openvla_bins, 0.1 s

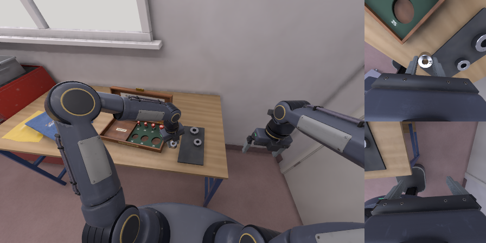R 320 125 552, 0 68 73, 99 10 -10, 110. L -48 117 711, 0 68 73, 87 -37 34, 37. Base. Head 8 47. Camera 1481, 0 -68 -73

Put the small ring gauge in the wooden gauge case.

128 128 128 128 128 128 255 112 123 132 129 123 121 63 128 128 128 128 128
